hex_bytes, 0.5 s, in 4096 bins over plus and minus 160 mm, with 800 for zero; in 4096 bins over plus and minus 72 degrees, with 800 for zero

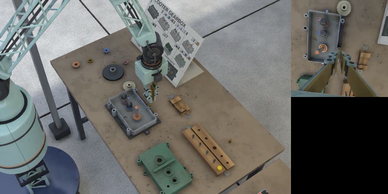R 28 1419 1076, 1 100 0, 84 0 55, 8. Camera 1547, 0 80 60, 100 0 0

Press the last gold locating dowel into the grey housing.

394AC0783800800800D45
